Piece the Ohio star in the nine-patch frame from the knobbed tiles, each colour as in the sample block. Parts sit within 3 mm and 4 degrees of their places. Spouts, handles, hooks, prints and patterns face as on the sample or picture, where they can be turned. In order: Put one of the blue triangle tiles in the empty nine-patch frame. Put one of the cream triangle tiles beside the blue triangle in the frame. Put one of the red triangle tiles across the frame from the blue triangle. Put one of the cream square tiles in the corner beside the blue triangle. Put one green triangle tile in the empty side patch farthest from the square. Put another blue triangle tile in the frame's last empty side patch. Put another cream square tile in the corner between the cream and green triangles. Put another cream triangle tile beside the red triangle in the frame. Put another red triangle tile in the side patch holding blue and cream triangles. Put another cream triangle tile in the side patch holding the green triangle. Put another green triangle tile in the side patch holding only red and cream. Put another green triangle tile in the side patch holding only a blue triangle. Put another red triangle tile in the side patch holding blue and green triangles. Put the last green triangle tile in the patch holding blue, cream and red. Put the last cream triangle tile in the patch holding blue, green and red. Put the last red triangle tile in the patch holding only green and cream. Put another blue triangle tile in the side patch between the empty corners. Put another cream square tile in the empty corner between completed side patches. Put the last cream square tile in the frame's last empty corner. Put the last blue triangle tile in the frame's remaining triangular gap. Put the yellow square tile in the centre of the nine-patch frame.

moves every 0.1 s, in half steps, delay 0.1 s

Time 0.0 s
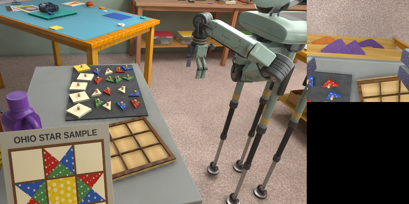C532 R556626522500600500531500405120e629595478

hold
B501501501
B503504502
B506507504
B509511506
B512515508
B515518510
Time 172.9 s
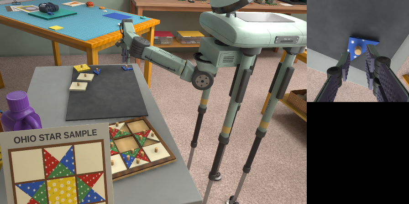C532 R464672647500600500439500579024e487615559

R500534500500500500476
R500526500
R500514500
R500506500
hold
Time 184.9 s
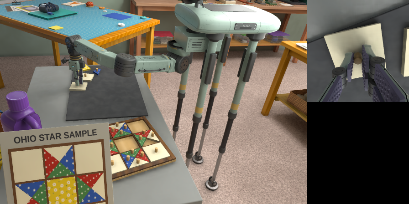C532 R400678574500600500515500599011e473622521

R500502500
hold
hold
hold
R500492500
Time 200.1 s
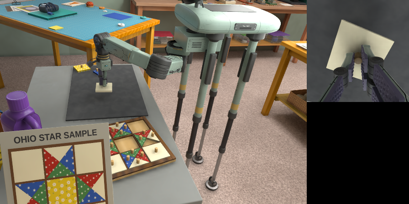C532 R445666549499600501448499586010e520611494

R568500412500490500500
R567500414500488498500
R566500412498488498500e599520491
R566502412498490498500
R565502414500490500500
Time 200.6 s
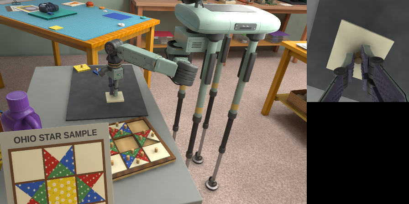C532 R463666525499600500440499580010e548616491

R566502412500488500500
R566502412498488498500
R566504412498490498500
R565504414500490500500
R563504415500488500500
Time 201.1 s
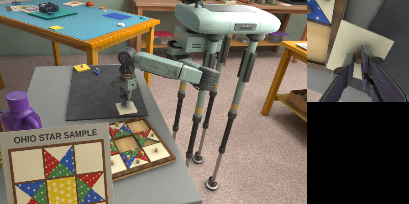C532 R481667502500600500432499574010e572621494

R555504426498488500500e554486526
R547504439498490498500e543476524
R531502459498492500500e526482517
R519502473500494500500
R508502487
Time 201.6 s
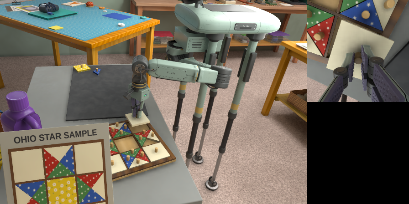C532 R493668486500600500426500567010e582618499

R503500496
R500500500498500500500
hold
hold
R500512500
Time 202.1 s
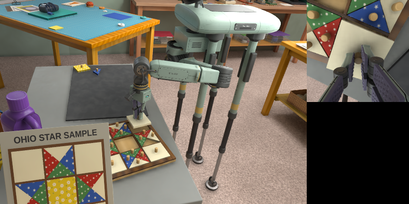C532 R494668484500600500425500566010e582618499

R498526500
R498530500
R500526500500502500500
R502520500
R500518500
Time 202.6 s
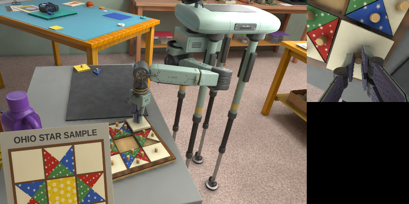C532 R494674484500600500426500567010e583622499

R500514500
R500510500
R500506500
hold
hold
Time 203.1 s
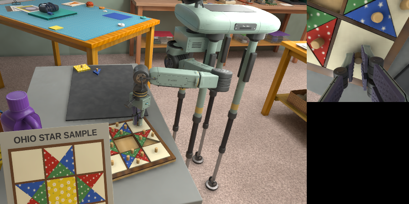C532 R494677484500600500426500567010e583623499

R500500500500500500514
hold
hold
hold
hold
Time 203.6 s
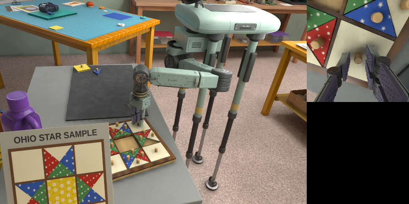C532 R494677484500600500426500567024e583623499

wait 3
R500494500
R500486500
R497474506
R491458515
R479454537
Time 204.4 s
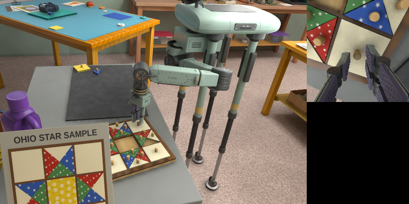C532 R493671486500600500426500567024e582620499

R465462565
R455476586
R452486591
R449492595
R447496594
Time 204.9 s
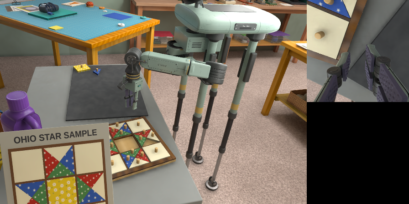C532 R481665507500600499426501567024e571612496

R447498594
R450498593
R452498593e418484490
R449500597e410482495
R450500593e404498494
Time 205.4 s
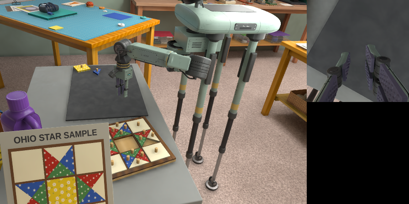C532 R468664533500600499426501567024e549605494

R450500593e395512494
R449500595e396502505
R449502595e396490517
R449500595e387510519
R450500593e388516526
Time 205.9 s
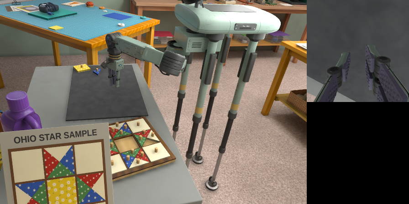C532 R454664558500600499426501567024e520606496

R448502593
R450502591
R449502595e400508550
R450504593e400528552
R450504593e406520561
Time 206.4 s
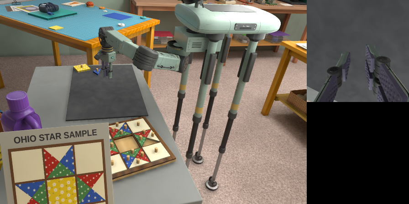C532 R440665583500600499426501567024e491608509

R449504595
R452506593
R450508593
R448510593
R450510591
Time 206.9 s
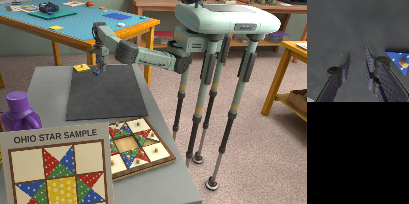C532 R427667609501600499426501567024e471608530

R453510583
R459510572
R469510553
R480506533
R489502518
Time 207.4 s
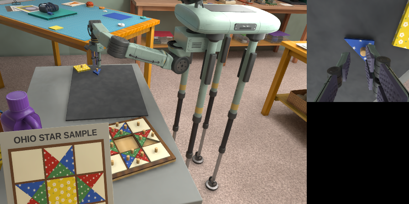C532 R418669626500600499426501567024e461610547

hold
hold
hold
hold
R500516500
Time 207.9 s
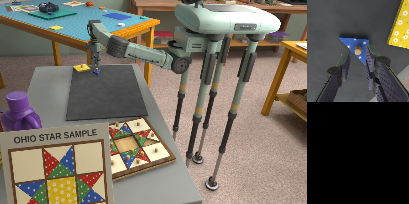C532 R417669627500600500426500567024e461610548

R500530498
R500538498
R500534500500500500476
R500526500
R500516500
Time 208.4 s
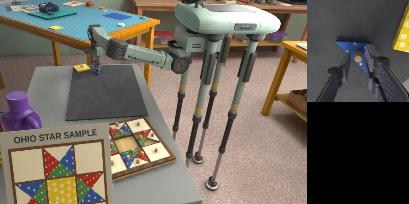C532 R417678627500600500426500567018e460614547

hold
R500502500
hold
hold
R500492500
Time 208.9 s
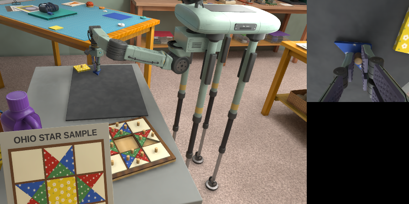C532 R417678627500600500426500567010e460614547

R500480498e500500498
R506462487e509490485
R515454472500502500500
R530458444500508500500
R542468418500512500500
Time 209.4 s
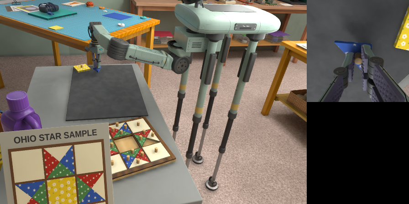C532 R421669620499600500428500569010e464610541

R549482405500514498500
R551490403500516498500
R553494402498518498500
R554496400498518498500
R553498402500518498500e574516421
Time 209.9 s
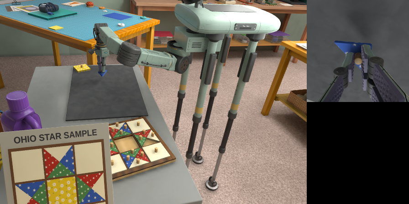C532 R434666594499600500439499579010e481609517

R553500402500518498500e580524422
R552500399498518498500
R552500399498518498500
R551500403500518498500
R553500402500518498500
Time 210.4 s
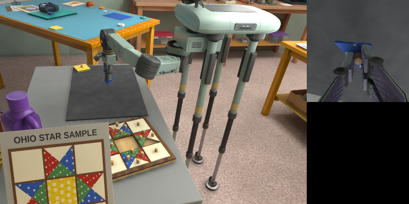C532 R448666568500600501452499588010e505615498

R551500401498518500500
R551500403498518500500
R551500401498518498500e610504476
R551502401500518498500e614498485
R553500402500518500500e609510492
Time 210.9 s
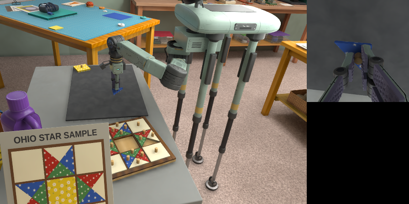C532 R462666541500600501468499595010e535619490

R551500403498518500500e608498500
R551500403498518500500e600494509
R551500401498518500500e596508510
R551502401500518500500e586496519
R551500403500518498500e578490521
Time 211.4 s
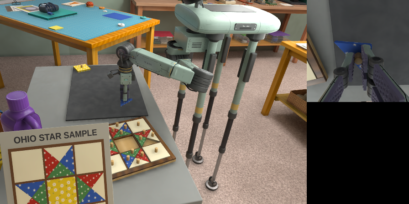C532 R476666515499600501484499599010e562620492

R551500401498518498500e572500520
R551502403498518500500e563488525
R551502401498518500500e557490524
R551500403498518500500e546506518
R551502403500518500500
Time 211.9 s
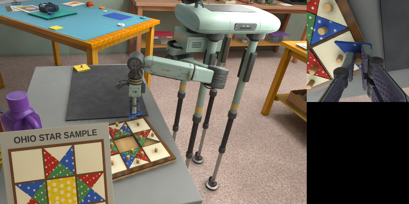C532 R490666489500600500501500600010e579619498

R551504401500518500500
R551504403498518500500e524500512
R551506405498518500500e516480513
R543504416498518500500e509486508
R536504431498518500500
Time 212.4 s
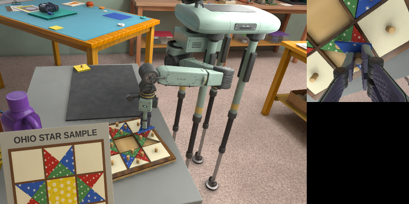C532 R504667464500600501517499599010e585619501

R525504451498514500500
R513502470498510500500
R504500487
hold
hold
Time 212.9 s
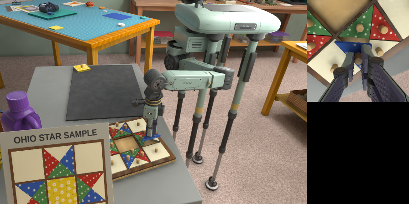C532 R507668456500600500525500597010e585620500

hold
R498512500
R498526498
R498532498
R500526500
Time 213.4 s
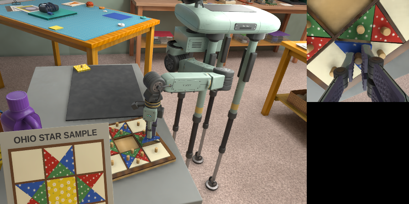C532 R507672456500600500525500597010e585622500

R500522502
R500520500
R500516500
R502510500
hold
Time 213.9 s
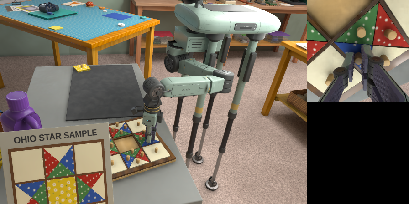C532 R507677456500600500525500597010e586625500

R500502500
hold
hold
R500500500500500500514
hold
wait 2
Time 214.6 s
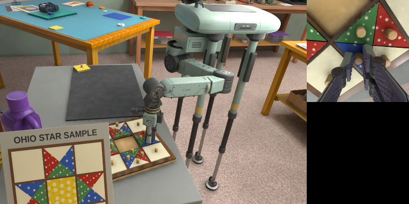C532 R507677456500600500525500597022e586625500

hold
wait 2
R500498500
R500494500
R500486500
R497474506
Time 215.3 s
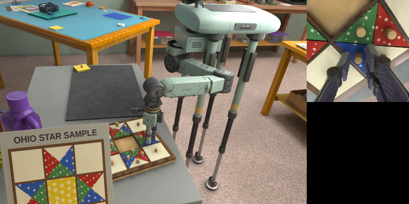C532 R507676456500600500525500597024e586624500

R489456514
R474452536
R456464566
R445478586
R439488593
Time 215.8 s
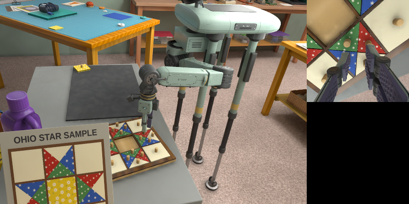C532 R499666469500600499525500597024e583618500

R439494593
R439496595
R439496595
R439498593
R437498593
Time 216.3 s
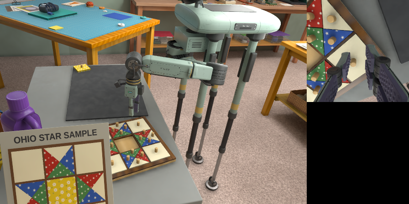C532 R482665494500600499525501597024e572613496

R440500591
R439500593
R439500593
R437500595
R440500591
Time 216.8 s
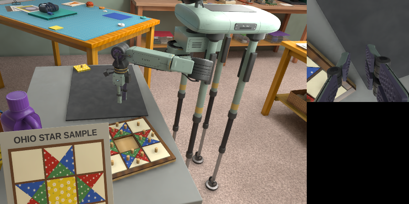C532 R466665519501600499525500597024e552608493

R440500591
R439500593e403502500
R439500593e396520501
R439500593e395512510
R440500591
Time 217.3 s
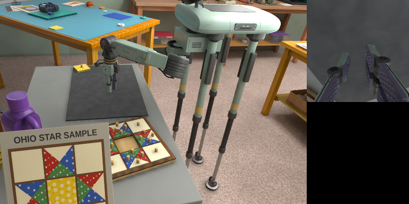C532 R450665544501600500525500597024e525607495

R439500593
R439502593e399504535
R439502593e396524537
R440502591e401518546
R439500593
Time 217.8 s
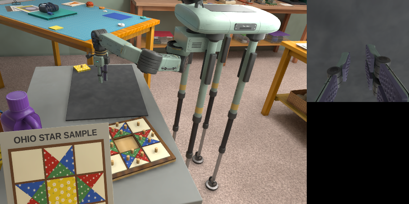C532 R433665569501600500525500597024e496608505

R439500593
R439502593
R440502591
R440502591
R440504591
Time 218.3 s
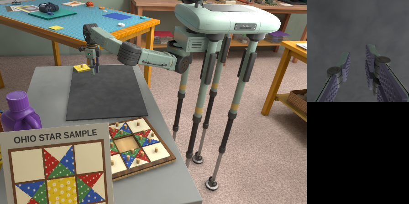C532 R417665595501600500525500597024e474608526

R440504589
R438506591
R438506591
R437508593
R440510589
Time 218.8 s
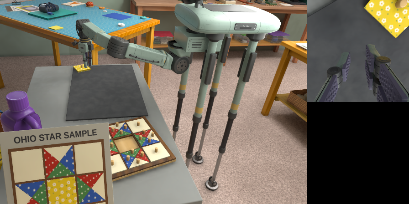C532 R401667620501600500525500597024e459611552

R443510584
R451510571
R462508554
R474506532
R485502516
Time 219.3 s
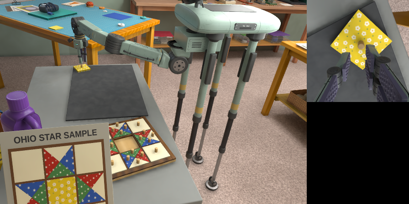C532 R390669637501600500525500597024e454616575

hold
hold
R498500498
hold
hold
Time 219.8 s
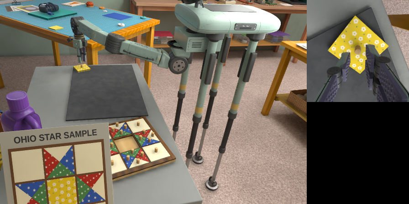C532 R389670638500600500525500597024e454616576

R498514500
R498530500
R498536500
R498532498500500500476
R500524498
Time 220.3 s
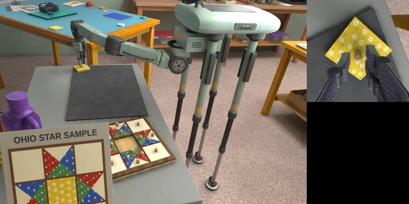C532 R388676637500600500525500597024e453619575

R500516500
R500508502
hold
hold
hold
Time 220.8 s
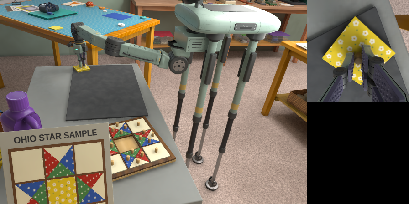C532 R388678637500600500525500597011e453620575

hold
R500490500
R502478498
R506462487
R515452470
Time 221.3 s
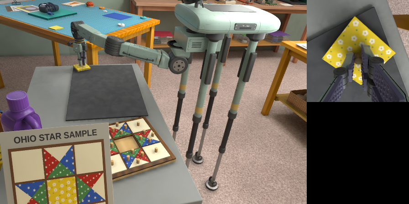C532 R389674637500600500525500597010e454618574

R529458440
R543470416
R549482401500502500500
R552488397
R552492397500502498500
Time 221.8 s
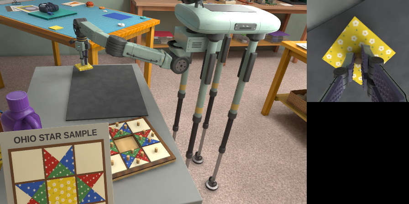C532 R400667615499600500526500597010e461610548

R552496399501502496500
R552498397500504498500
R550498397
R550498397498502498500e563502415
R550500399498502498500
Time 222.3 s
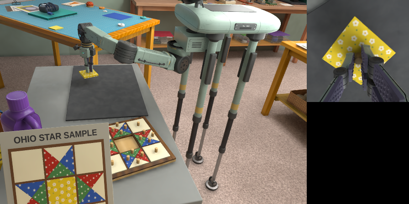C532 R413666588499600500528500596010e476608523

R552502397500502498500
R552500399500504498500
R550500399
R550500399
R552500399500502498500
